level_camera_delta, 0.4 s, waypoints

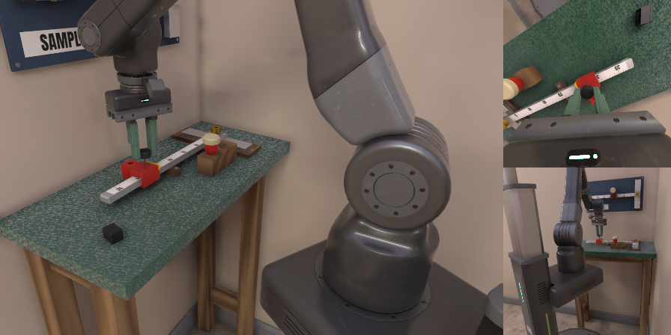R -199 307 668, 0 100 0, -75 0 -66, 24. Base. Camera 1241, 2 45 89, 100 -5 0

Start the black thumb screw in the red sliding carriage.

R498507500500500500489
